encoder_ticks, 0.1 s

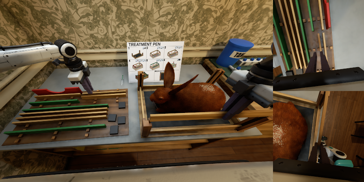R joints 129 84 -120 124 106 -103 -49, 290 -370 998, -19 1 -98, -98 0 19, 9. L joints 97 42 -106 84 96 -80 -49, 529 263 909, -1 0 -100, 100 3 -1, 15. Torso joints 376. Base. Head -3 50. Camera 147 -4 1340, 64 -3 -77, -5 -100 0
3517,3002,677,3460,3250,880,1488,9,3146,2531,844,2999,3144,1142,1496,15,376,0,0,2048,2013,2616

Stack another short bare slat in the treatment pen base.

3518,3002,677,3460,3251,880,1488,0,3104,2516,840,2964,3118,1182,1481,15,376,0,0,2048,2014,2615
